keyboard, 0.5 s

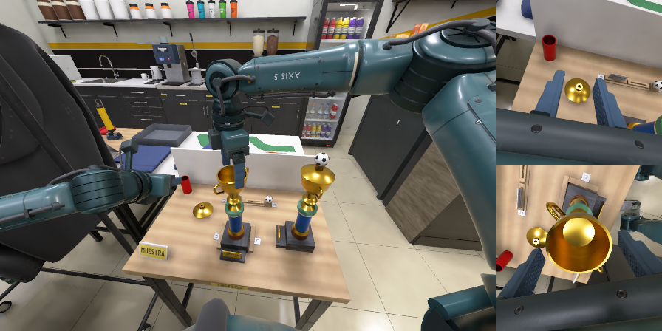R -41 253 336, 0 100 0, 40 0 -92, 92. L -228 313 371, 9 57 81, 99 0 -11, 36. Base. Camera 560, 0 57 82, 100 0 0

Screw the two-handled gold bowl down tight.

R> r1 q62
